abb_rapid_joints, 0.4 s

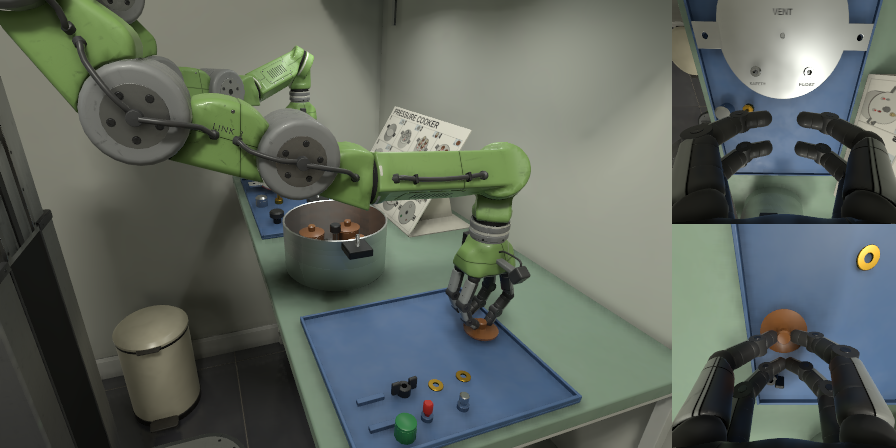R joints 1 29 29 29 147 104 -35, 629 -205 33, 0 0 -100, -100 -3 0, 11, tips 18 -13 146, 18 14 146, -18 7 146, -18 -4 146. L joints 38 22 46 37 131 133 -88, 503 531 154, 0 0 -100, 100 -1 0, 24, tips 18 20 131, 18 -20 131, -18 -20 131, -18 20 131. Torso joints 780. Base. Camera 225 -689 465, 28 87 -41, 95 -31 -1
T_ROB_R: MoveAbsJ [1.0,29.0,28.8,28.8,147.3,104.3,-35.3], vmax, fine, tool0;
T_ROB_R: g_MoveTo 11.2;
T_ROB_R: Set_thumb [18.3,-13.2,146.0];
T_ROB_R: Set_index [18.4,14.0,145.8];
T_ROB_R: Set_middle [-18.4,6.9,146.0];
T_ROB_R: Set_ring [-18.4,-3.8,146.4];
T_ROB_L: MoveAbsJ [38.4,22.1,46.0,37.2,130.8,133.4,-88.1], vmax, fine, tool0;
T_ROB_L: g_MoveTo 23.9;
T_ROB_L: Set_thumb [18.4,19.9,130.7];
T_ROB_L: Set_index [18.4,-20.0,130.7];
T_ROB_L: Set_middle [-18.4,-20.0,130.8];
T_ROB_L: Set_ring [-18.4,19.9,130.5];
Set_torso [780.5];
Set_base [0.0,0.0,0.0];

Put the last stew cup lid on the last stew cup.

T_ROB_R: MoveAbsJ [1.0,28.7,29.4,28.9,147.0,105.0,-35.7], vmax, fine, tool0;
T_ROB_R: g_MoveTo 0.0;
T_ROB_R: Set_thumb [18.3,1.4,139.1];
T_ROB_R: Set_index [18.4,-7.1,135.9];
T_ROB_R: Set_middle [-18.4,-14.5,134.1];
T_ROB_R: Set_ring [-18.4,18.5,132.8];
T_ROB_L: g_MoveTo 24.2;
T_ROB_L: Set_thumb [18.4,20.0,130.7];
T_ROB_L: Set_index [18.4,-20.8,130.7];
T_ROB_L: Set_middle [-18.4,-20.8,130.7];
T_ROB_L: Set_ring [-18.4,20.0,130.5];
Set_base [-0.2,0.2,0.0];
